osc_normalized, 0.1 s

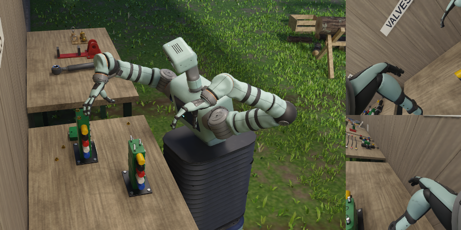R 586 19 335, -13 38 -92, 94 34 1, 81, tips 13 -31 89, 18 110 90, 3 110 91. L 421 363 399, 33 0 -94, -94 0 -33, 81, tips 13 11 103, 20 -88 105, 5 -90 105. Base. Camera 1140 1349 1157, -48 -71 -51, -84 54 4

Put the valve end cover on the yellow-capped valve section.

[0.028, -0.130, -0.035, -0.026, -0.012, 0.054, -1.00, 0.000, 0.000, 0.000, 0.000, 0.000, 0.000, 0.000, 0.000, 0.000, 0.000, 0.000, 0.000, 0.000, 0.000, 0.000, -1.00, 0.000, 0.000, 0.000, 0.000, 0.000, 0.000, 0.000, 0.000, 0.000, 0.000, 0.000, 0.000]
